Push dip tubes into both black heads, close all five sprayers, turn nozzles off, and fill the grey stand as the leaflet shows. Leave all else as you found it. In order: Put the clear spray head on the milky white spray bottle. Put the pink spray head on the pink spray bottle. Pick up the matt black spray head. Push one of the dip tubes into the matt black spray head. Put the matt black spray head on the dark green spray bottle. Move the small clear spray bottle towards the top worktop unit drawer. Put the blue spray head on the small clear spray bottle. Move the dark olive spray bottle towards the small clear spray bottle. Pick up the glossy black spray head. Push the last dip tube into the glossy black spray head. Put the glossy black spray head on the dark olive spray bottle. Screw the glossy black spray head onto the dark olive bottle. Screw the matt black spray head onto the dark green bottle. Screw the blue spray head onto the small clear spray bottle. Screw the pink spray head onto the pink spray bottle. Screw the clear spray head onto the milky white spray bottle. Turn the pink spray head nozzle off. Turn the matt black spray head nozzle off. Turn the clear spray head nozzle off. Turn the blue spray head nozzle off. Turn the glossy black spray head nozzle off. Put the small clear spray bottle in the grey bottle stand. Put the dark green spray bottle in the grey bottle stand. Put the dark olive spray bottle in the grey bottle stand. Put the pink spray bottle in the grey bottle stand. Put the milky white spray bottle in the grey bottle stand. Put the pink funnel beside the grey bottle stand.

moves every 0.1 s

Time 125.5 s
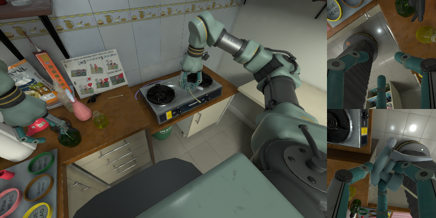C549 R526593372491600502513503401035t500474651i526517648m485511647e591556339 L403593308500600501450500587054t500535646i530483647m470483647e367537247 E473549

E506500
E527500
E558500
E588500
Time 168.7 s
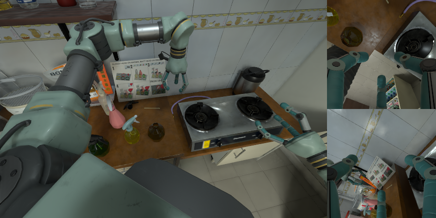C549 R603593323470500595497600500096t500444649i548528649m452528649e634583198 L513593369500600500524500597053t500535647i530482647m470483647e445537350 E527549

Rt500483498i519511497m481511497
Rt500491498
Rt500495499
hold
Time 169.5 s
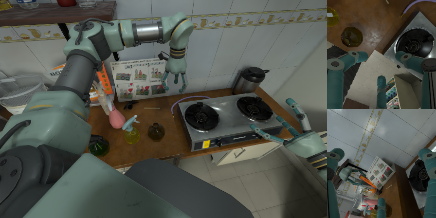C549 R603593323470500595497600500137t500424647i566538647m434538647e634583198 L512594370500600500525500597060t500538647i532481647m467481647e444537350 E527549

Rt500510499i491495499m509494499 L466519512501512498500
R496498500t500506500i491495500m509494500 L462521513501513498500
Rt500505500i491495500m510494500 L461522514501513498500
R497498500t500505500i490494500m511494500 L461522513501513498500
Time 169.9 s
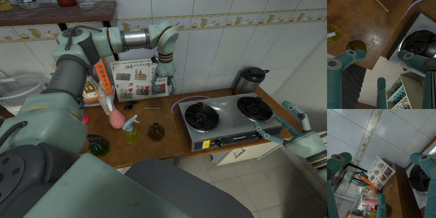C549 R603593323470500595497600500110t500434647i554531647m447530647e634584198 L501601374502600501538499592067t500541647i536479647m464479647e433542349 E527549

Rt500507500i491495500m510494500 L462522513501513497500
Rt500508500i490494500m510494500 L463521513502513497500
R498499499t500508500i490494500m511494498 L462522513502513498500
R497499499t500508500i490494496m511494494 L462522513502513498500
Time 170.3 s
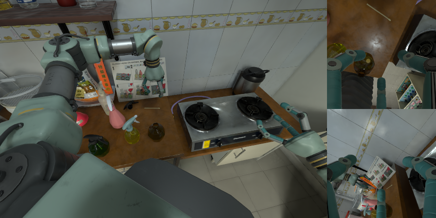C549 R603593323470500595498600500085t500444647i542524647m459523646e634584198 L488609379506600502552496585067t500541647i536479647m464479647e422546346 E527549

Rt500509500i490494492m511494490 L462522513501513498500
Rt500509500i494497494m505498494 L462522513502513498500
R498499500t500511495i496498494m503499495 L463521514502513498500
Rt500512491i497498495 L462521513502513498500
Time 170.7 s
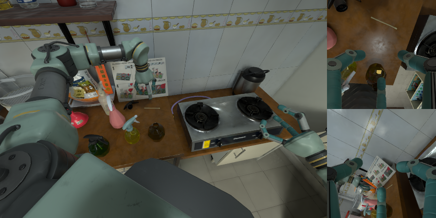C549 R603593323470500595498600500062t500456646i532519639m469518638e634584198 L476617384508600502564493576067t500541647i536479647m464479647e413550342 E527549

R498498500t500509493i498499498m502498498 L463521513502513498500
Rt500505501i492495496m507496497 L462522513502513498500
R498498499t500501500i500500499m500500499 L463522513502513498500
Rt500502497i500500499m500500499 L462522513503513498500
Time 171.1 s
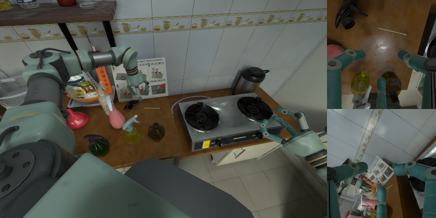C549 R602593323470500595498600499049t500465641i527515635m474515635e634585198 L463624389511599502575490565067t500541647i536479647m464479647e407554339 E527549

R498498499t500504496i496498498m504498498 L463521513503513498500
Rt500499498i502501500m498501501 L463521513503513498500
R498498499t500499498 L463521513503513498500
L463521513503513498500
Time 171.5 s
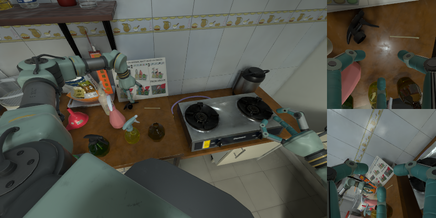C549 R602593324470500595498600500048t500466637i527516635m473516635e633585198 L453631393513599503583487554067t500541647i536479647m464479647e402557336 E527549

R498499499 L463521513503513498500
R498499499 L463521513503513498500
L463521513503513499500
R498499499 L465520512503512499500
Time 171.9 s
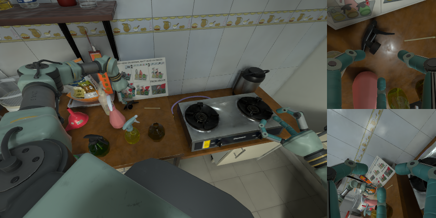C549 R602593324470500595498600500053t500466636i530517635m471517636e633586198 L439640399517599504591483539067t500541647i536479647m464479647e401560335 E527549

L475514508503508499500
R499499499 L487507504
hold
hold
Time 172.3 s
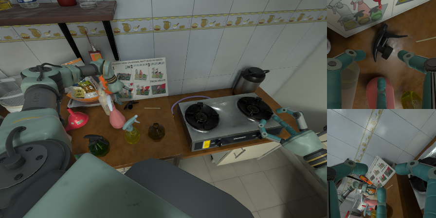C549 R602593324470500595498600499053t500466636i530517635m471517636e633586198 L433644401518598505593481532067t500541647i536479647m464479647e401563334 E527549

hold
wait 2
R500498499 L501498499
R501498499 L502498499
hold
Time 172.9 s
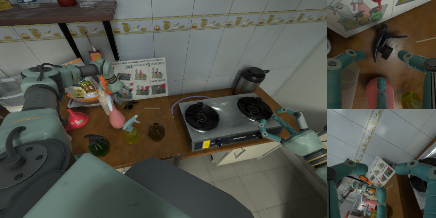C549 R602593324470500595498600500053t500466636i530517635m471517636e633586199 L433644401518598505593481532067t500541647i536479647m464479647e401563334 E527549

hold
R500499498 L501498498
hold
hold
L502514499499501500500
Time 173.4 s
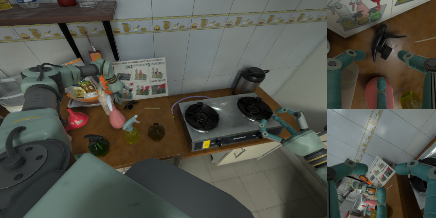C549 R602593324470500595498600500053t500466636i530517635m471517636e634586199 L433644401518598505593481532067t500541647i536479647m464479647e401563334 E527549

L504530500
L507541500498501500500
L507540500499501500500
L507534500
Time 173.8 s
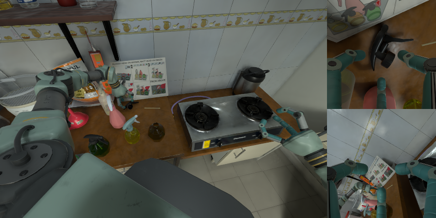C549 R602593324470500595498600499053t500466636i530517635m471517636e634586199 L435655402518598503593482531067t500541647i536479647m464479647e407569337 E527549

L505527499
L503516499
hold
hold
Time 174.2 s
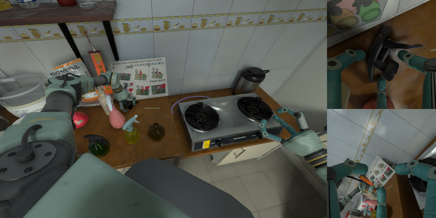C549 R602593324470500595498600500053t500466636i530517635m471517636e633586198 L436663402518598503593482531067t500541647i536479647m464479647e410574338 E527549

hold
hold
Lt500493502i496503502m505503502
Lt500495503i496502502m504503502
Lt500495503i496502502m504503502
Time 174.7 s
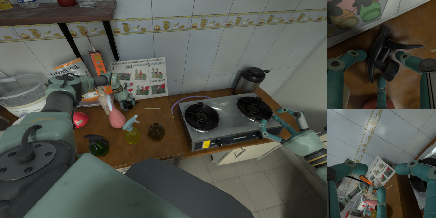C549 R602593324470500595498600500053t500466636i530517635m471517636e633586199 L436663402518598503593482531059t500537649i533481649m467481649e410574338 E527549

Lt500495502i496502501m504503501
Lt500493501i495502501m504502501
Lt500492500i495502501m504502501
Lt500490499i495502501m504502501
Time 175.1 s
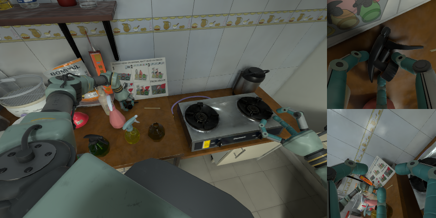C549 R602593324470500595498600500053t500466636i530517635m471517636e633586199 L436662402518598504593482531048t500528650i530483650m471484650e410573338 E527549

Lt500490499i495502501m505503501
Lt500490499m506503500
Lt500490499i495502501m505504500
Lt500489498m506505500
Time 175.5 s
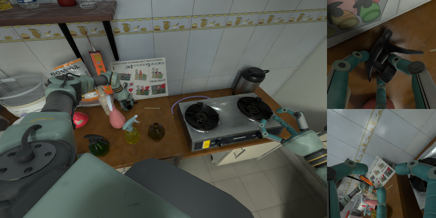C549 R602593324470500595498600500053t500466636i530517635m471517636e633586199 L436662402518598504594482531043t500522651i529483651m473483651e410573338 E527549

Lt500487496m506506499
Lt500484494i495504500
Lt500482492
L499495497t500482492i496504500
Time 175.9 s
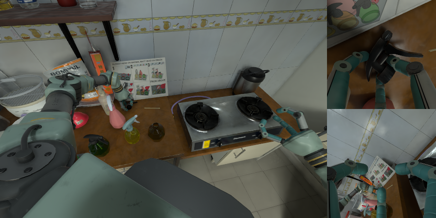C549 R602593324470500595497600500053t500466636i530517635m471517636e633586199 L436662402517598504594482530042t500518650i529481652m473480652e410573338 E527549

L499482497
L500469497t500487496
L502459497t500487495i496507499
L508454491t500486494i497507499
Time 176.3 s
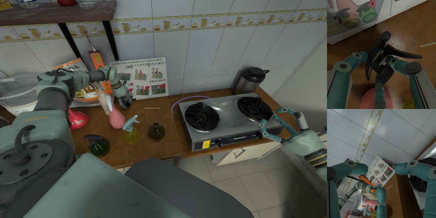C549 R602593324470500595498600499053t500466636i530517635m471517636e634586198 L437653401518598504593482531042t500516650i529480653m472479652e406568337 E527549

L517448483t500484493
L525444476
L530443472i497506500
L532444470e488474494
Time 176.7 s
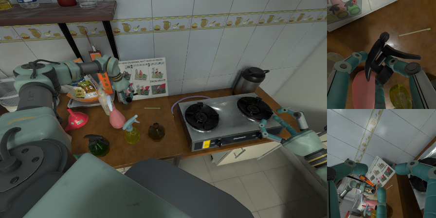C549 R602593324470500595498600500053t500466636i530517635m471517636e634586199 L445635394518598504593482531042t500514649i530479653m471478653e399559334 E527549

L532444469
L532444469
L532444469
L532444469
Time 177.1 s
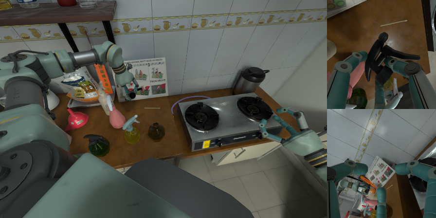C549 R602593324470500595498600500053t500466636i530517635m471517636e634586199 L456616384518598504593482531042t500514649i530479654m471477653e396552332 E527549

L533444469
L533444469
L533445469
L526454474
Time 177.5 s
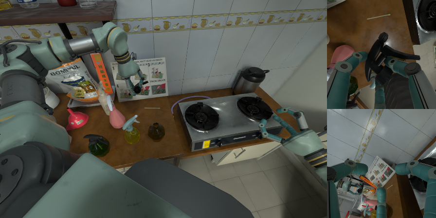C549 R602593324470500595498600500053t500466636i530517635m471517636e634586199 L467598374518598504593482531042t500514649i530479654m471477653e397545332 E527549

L516471484
L506487492
hold
hold
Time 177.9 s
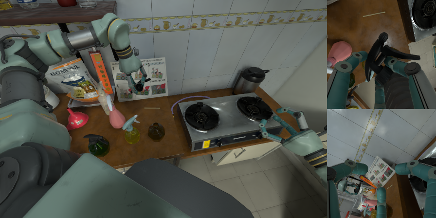C549 R602593324470500595497600500053t500466636i530517635m471517636e633586199 L469593372518598504593482531042t500514649i530479654m471477653e398543333 E527549

hold
hold
hold
B500500502
B500498506
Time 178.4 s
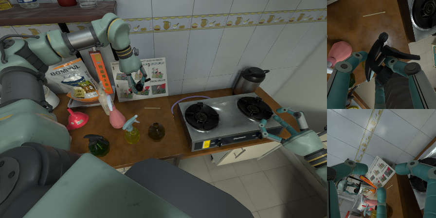C549 R602593324470500595498600500053t500466636i530517635m471517636e633586199 L469593372518598503593482531042t500514649i530479654m471477653e399543333 E527549

B500496513
B499495521
B499493528
B499491535
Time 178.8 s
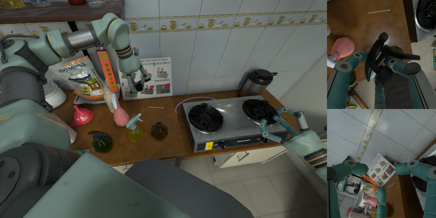C549 R602593324470500595498600499053t500466636i530517635m471517636e634586198 L469593371518598503593482531042t500514649i530479654m471477653e399543333 E527549

B499489542
B499487548
B499486553
B499485559
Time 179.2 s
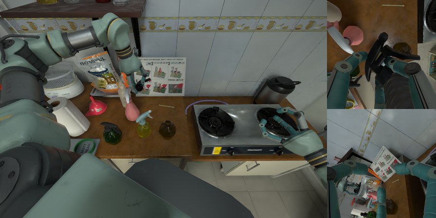C549 R602593324470500595498600500053t500466636i530517635m471517636e635586201 L469593372518598503593482531042t500514649i530479654m471477653e397543331 E527549

B499483564
B499481569
B499481573
B499480577
